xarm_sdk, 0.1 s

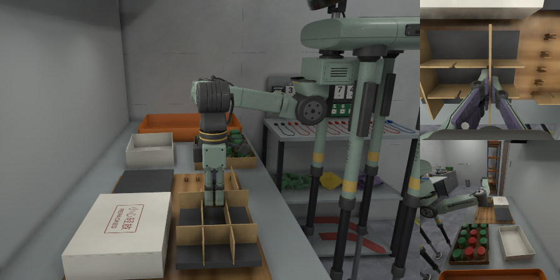R 586 407 87, -1 -1 -100, 1 -100 1, 2. Base. Camera 620 1063 440, -4 -95 -30, -100 4 -1
arm.set_servo_cartesian([586.0, 407.2, 87.4, 179.6, 0.5, 0.3])
arm.set_gripper_position(15)
base.move(0.0, 0.0, 0.0)

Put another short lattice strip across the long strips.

arm.set_servo_cartesian([586.0, 407.2, 75.4, 179.6, 0.5, 0.3])
arm.set_gripper_position(0)
